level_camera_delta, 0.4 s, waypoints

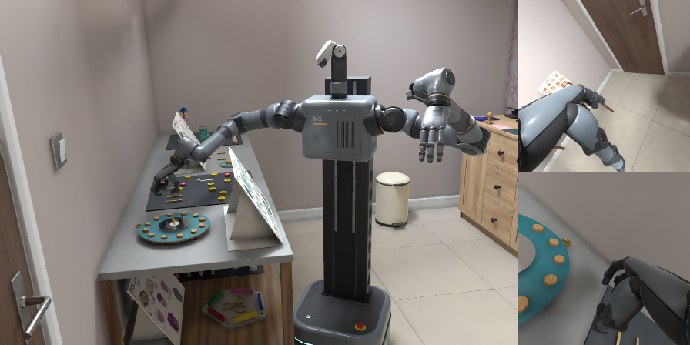R -421 656 1827, 0 100 0, -98 0 -20, 22, tips 17 20 107, 26 73 109, 6 44 75, -13 41 66. L 482 386 1338, 0 100 0, 40 0 92, 96, tips 17 13 122, 29 -106 123, 6 -107 125, -18 -107 121. Base. Camera 736, -2 30 95, 100 5 0

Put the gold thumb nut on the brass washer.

R466513613500566500501t500500500i500500500m500500499r500500500 L500500500 B500500500
